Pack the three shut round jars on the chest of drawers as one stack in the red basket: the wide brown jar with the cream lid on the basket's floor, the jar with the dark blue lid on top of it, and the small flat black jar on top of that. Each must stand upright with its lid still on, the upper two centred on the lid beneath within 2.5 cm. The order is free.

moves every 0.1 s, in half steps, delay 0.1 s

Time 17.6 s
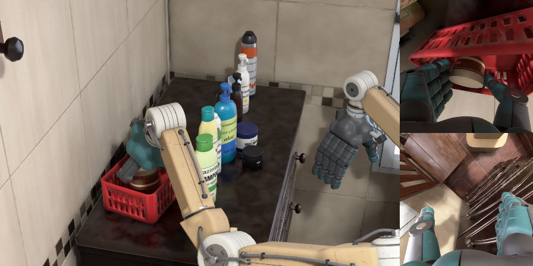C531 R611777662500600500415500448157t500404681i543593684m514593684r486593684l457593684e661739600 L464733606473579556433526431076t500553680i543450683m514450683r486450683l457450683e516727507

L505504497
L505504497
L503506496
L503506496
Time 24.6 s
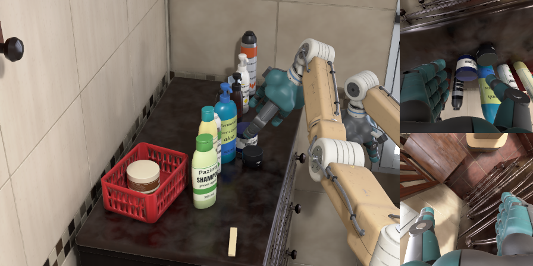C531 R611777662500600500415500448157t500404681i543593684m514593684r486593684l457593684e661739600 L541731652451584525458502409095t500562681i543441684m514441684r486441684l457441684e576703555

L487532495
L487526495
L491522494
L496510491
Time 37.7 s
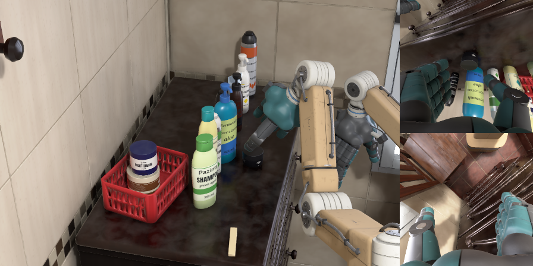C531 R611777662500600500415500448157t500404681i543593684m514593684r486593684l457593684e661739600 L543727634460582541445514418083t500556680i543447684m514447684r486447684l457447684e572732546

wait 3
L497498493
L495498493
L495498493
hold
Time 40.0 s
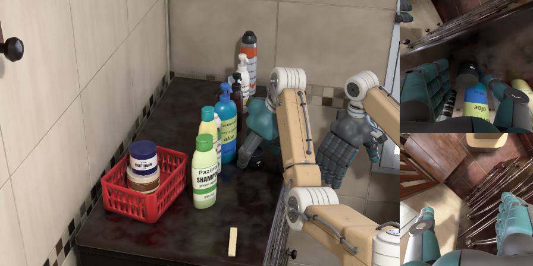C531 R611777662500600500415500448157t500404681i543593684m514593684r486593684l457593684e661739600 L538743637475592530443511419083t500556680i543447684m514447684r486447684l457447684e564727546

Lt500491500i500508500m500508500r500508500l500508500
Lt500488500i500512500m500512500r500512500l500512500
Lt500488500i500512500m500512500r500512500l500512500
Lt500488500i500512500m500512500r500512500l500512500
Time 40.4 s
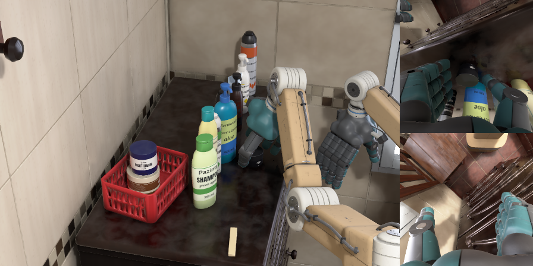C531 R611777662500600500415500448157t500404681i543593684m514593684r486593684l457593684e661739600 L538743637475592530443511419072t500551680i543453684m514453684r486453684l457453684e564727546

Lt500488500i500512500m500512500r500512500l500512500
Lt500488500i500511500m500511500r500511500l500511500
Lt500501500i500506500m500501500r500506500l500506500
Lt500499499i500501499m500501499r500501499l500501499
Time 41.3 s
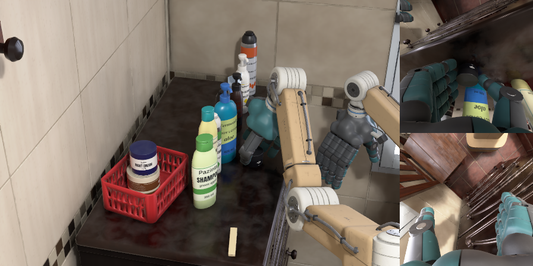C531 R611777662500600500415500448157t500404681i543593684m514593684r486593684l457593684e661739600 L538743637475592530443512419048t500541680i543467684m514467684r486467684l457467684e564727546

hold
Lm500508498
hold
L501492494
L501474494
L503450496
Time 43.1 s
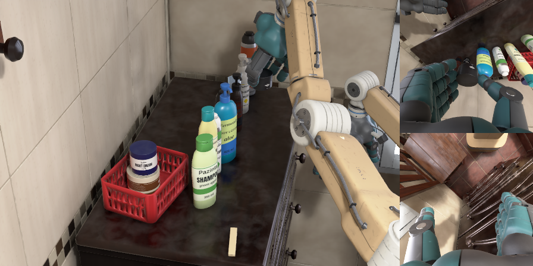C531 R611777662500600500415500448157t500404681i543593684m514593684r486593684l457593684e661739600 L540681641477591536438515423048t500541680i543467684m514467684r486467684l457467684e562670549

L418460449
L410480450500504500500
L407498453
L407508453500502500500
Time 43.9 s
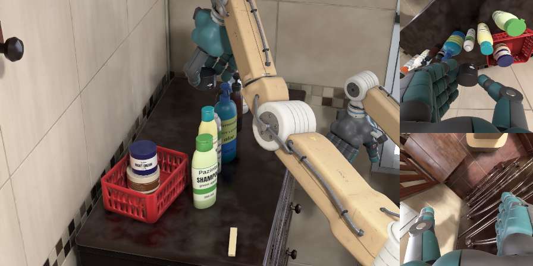C531 R611777662500600500415500448157t500404681i543593684m514593684r486593684l457593684e661739600 L503678625479591536435514426048t500541680i543467684m514467684r486467684l457467684e543669540

L419544454
L424544452498502500500
L432544454
L441544458500502500500
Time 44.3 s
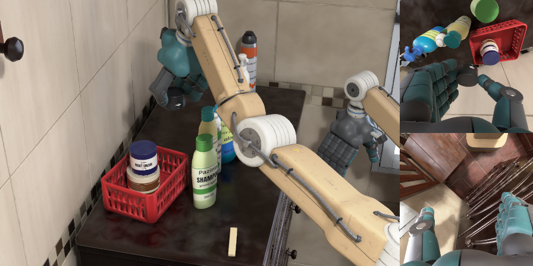C531 R611777662500600500415500448157t500404681i543593684m514593684r486593684l457593684e661739600 L483687616480592535433513427048t500541680i543467684m514467684r486467684l457467684e533674534

L450544462498502502500
L458540465
L471538472
L478536477
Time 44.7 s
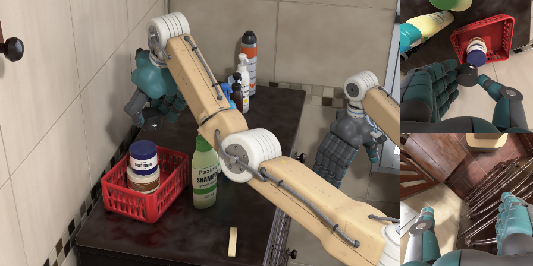C531 R611777662500600500415500448157t500404681i543593684m514593684r486593684l457593684e661739600 L468698608480592534432512428048t500541680i543467684m514467684r486467684l457467684e525682528

L487530483
L496524487500500500500
L504512491
L507502493
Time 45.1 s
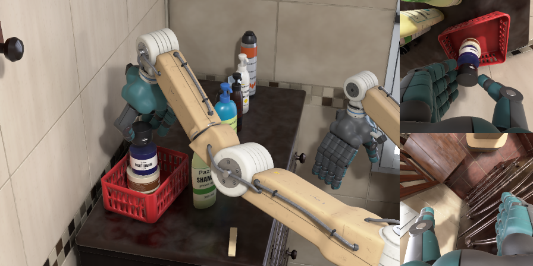C531 R611777662500600500415500448157t500404681i543593684m514593684r486593684l457593684e661739600 L465705606480592534432512428048t500541680i543467684m514467684r486467684l457467684e523686526

hold
hold
L507498495
L509502496
L511506496
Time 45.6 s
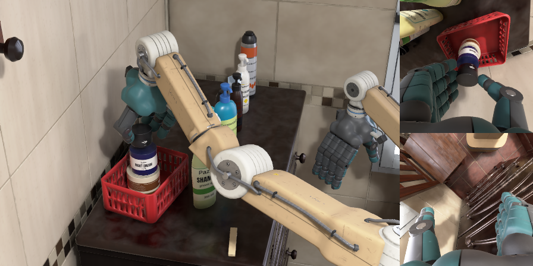C531 R611777662500600500415500448157t500404681i543593684m514593684r486593684l457593684e661739600 L464706606480592534432512428048t500541680i543467684m514467684r486467684l457467684e523687526

L509508496
L509508496
L509508496
L507508495
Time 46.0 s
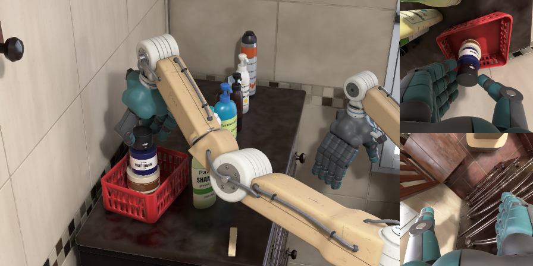C531 R611777662500600500415500448157t500404681i543593684m514593684r486593684l457593684e661739600 L465708607480592534432512428048t500541680i543467684m514467684r486467684l457467684e523689526

L507508495
L507508495
L507496495
hold
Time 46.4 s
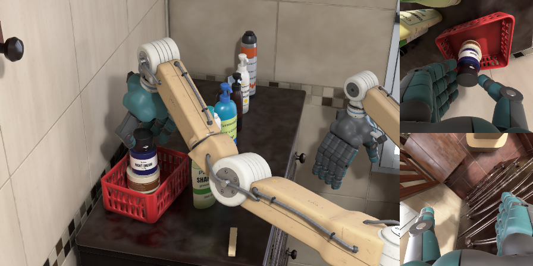C531 R611777662500600500415500448157t500404681i543593684m514593684r486593684l457593684e661739600 L465710607480592534432512428048t500541680i543467684m514467684r486467684l457467684e522691526

hold
hold
hold
hold
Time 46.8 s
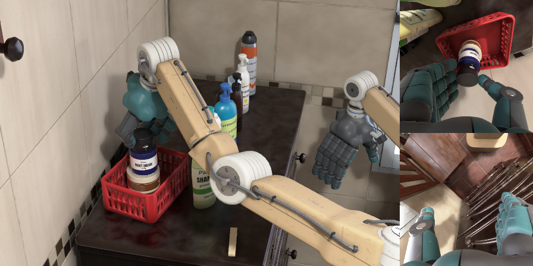C531 R611777662500600500415500448157t500404681i543593684m514593684r486593684l457593684e661739600 L465709607480592534432512428048t500541680i543467684m514467684r486467684l457467684e522691526

Lt500484497i500507498m500507498r500507498l500507498
Lt500494499i500503499m500503499r500503499l500503499
Lt500501500i500499500m500499500r500499500l500499500
Lt500501500i500499500m500499500r500499500l500499500
R505496497 Lt500502500i500498500m500498500r500498500l500498500
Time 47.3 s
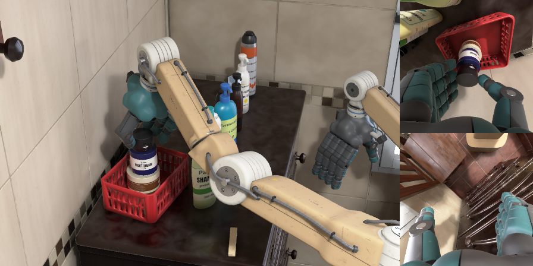C531 R611777662500600500415500448157t500404681i543593684m514593684r486593684l457593684e661739600 L465709607480592534432512428050t500542680i543466684m514466684r486466684l457466684e522691526

Lt500502500i500498500m500498500r500498500l500498500
Lt500504500i500495500m500495500r500495500l500495500
Lt500511500i500488500m500486500r500488500l500488500
Lm500488500
Lt500507500
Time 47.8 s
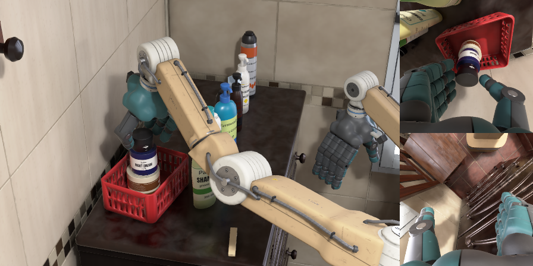C531 R611777662500600500415500448157t500404681i543593684m514593684r486593684l457593684e661739600 L465709607480592534432512428063t500547680i543458684m514458684r486458684l457458684e522691526

Lt500502500m500496500
hold
Li500499500m500499500r500499500l500499500
L508486491
L511470488
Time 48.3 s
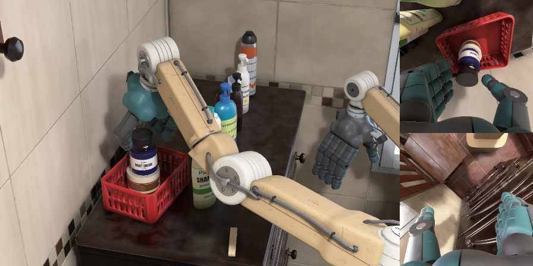C531 R611777662500600500415500448157t500404681i543593684m514593684r486593684l457593684e661739600 L465709607480592534432512428073t500552680i543453684m514453684r486453684l457453684e522690526

L510450480
L509440473
L507434467
L505432464
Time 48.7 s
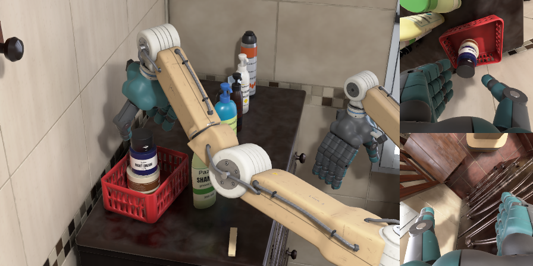C531 R611777662500600500415500448157t500404681i543593684m514593684r486593684l457593684e661739600 L466699603480592534432512428073t500552680i543452684m514452684r486452684l457452684e522686525

L503436464
L503444466
L502452470
L503456472
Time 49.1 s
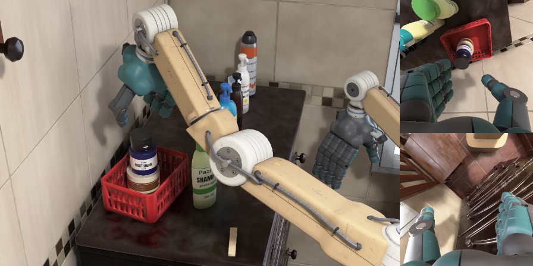C531 R611777662500600500415500448157t500404681i543593684m514593684r486593684l457593684e661739600 L465686596480592534432512428073t500552680i543452684m514452684r486452684l457452684e522676523

L507462477
L508470479
L509482485
L508492491500500500500
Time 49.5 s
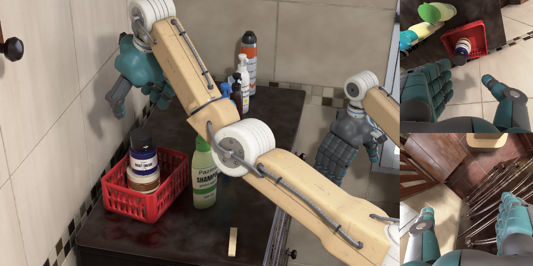C531 R611777662500600500415500448157t500404681i543593684m514593684r486593684l457593684e661739600 L464678592480592534432512428073t500552680i543452684m514452684r486452684l457452684e523669521

hold
hold
hold
hold
hold
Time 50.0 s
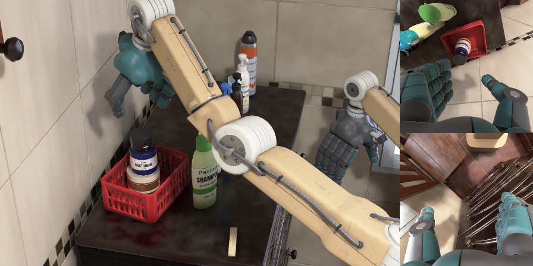C531 R611777662500600500415500448157t500404681i543593684m514593684r486593684l457593684e661739600 L464678592480592533432512428073t500552680i543452684m514452684r486452684l457452684e523668521

L513500494
L515500497
hold
hold
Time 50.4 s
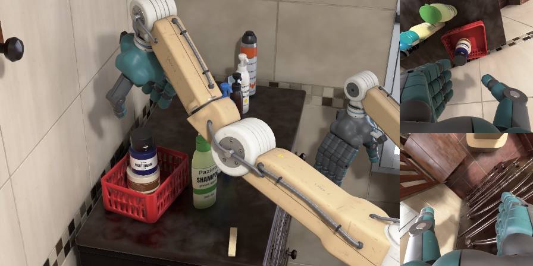C531 R611777662500600500415500448157t500404681i543593684m514593684r486593684l457593684e661739600 L465678592480592533432512428073t500552680i543452684m514452684r486452684l457452684e523669521

hold
hold
hold
hold
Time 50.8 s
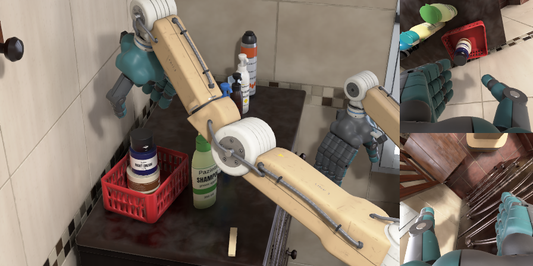C531 R611777662500600500415500448157t500404681i543593684m514593684r486593684l457593684e661739600 L465678592480592533432512428073t500552680i543452684m514452684r486452684l457452684e523669521

L509498494
hold
hold
hold
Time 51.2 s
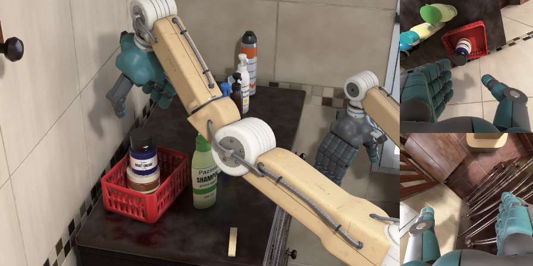C531 R611777662500600500415500448157t500404681i543593684m514593684r486593684l457593684e661739600 L465678592480592534432512428073t500552680i543452684m514452684r486452684l457452684e523669521

done
